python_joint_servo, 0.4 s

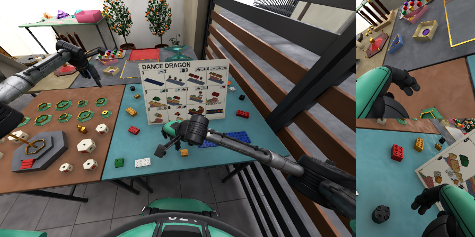R joints 45 30 -67 124 27 -78 38, 373 45 849, -1 0 -100, 77 64 -1, 59, tips 15 10 124, 23 84 125, 6 84 125, -10 40 66, -21 39 60. L joints 81 47 -70 51 52 -62 44, 683 477 922, 1 -1 -100, -82 -58 0, 59, tips 15 -10 125, 23 -84 125, 6 -84 125, -10 -40 66, -21 -39 60. Torso joints 251. Base. Head 3 44. Camera 132 4 1299, 63 4 -77, 5 -100 -1
right.servo_j([0.789, 0.517, -1.168, 2.166, 0.463, -1.359, 0.671])
right.gripper.move(0.059)
right.move_thumb(0.015, 0.010, 0.124)
right.move_index(0.023, 0.084, 0.125)
right.move_middle(0.006, 0.084, 0.125)
right.move_ring(-0.010, 0.040, 0.066)
right.move_little(-0.021, 0.039, 0.060)
left.servo_j([1.422, 0.816, -1.216, 0.888, 0.909, -1.074, 0.766])
left.gripper.move(0.059)
left.move_thumb(0.015, -0.010, 0.125)
left.move_index(0.023, -0.084, 0.125)
left.move_middle(0.006, -0.084, 0.125)
left.move_ring(-0.010, -0.040, 0.066)
left.move_little(-0.021, -0.039, 0.060)
torso.move(0.251)
base.move(0.000, 0.000, 0.000)
head.move(0.052, 0.768)

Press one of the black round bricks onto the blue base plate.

right.servo_j([0.743, 0.309, -1.252, 2.120, 0.190, -1.595, 0.959])
left.servo_j([1.422, 0.816, -1.216, 0.889, 0.909, -1.075, 0.767])
left.gripper.move(0.060)
left.move_thumb(0.015, -0.010, 0.124)
left.move_ring(-0.010, -0.040, 0.065)
left.move_little(-0.021, -0.039, 0.059)
